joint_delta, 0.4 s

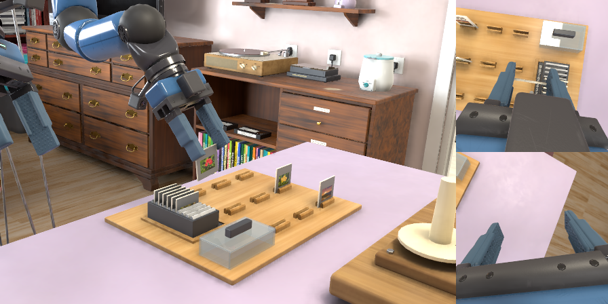R joints 2 6 111 2 -81 146, 585 -229 207, 59 1 -81, 44 -85 30, 94. L joints -20 8 94 -16 -68 14, 597 94 134, 60 6 -80, -7 -99 -13, 49. Torso joints 793. Camera 1096 -549 378, -56 78 -30, 81 59 4

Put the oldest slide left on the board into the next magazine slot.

R499500501500500500500 L430559392439521579496
